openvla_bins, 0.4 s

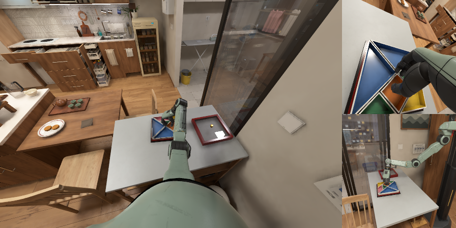R -20 90 982, 12 73 67, -93 -16 34, 34, tips 19 30 149, 31 82 150, 8 83 150, -13 49 79. Base. Camera 848, 0 -69 -72

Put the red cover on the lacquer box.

206 126 126 136 159 176 75 128 128 128 128 128 128 128 128 128 128 128 128 128 128 128
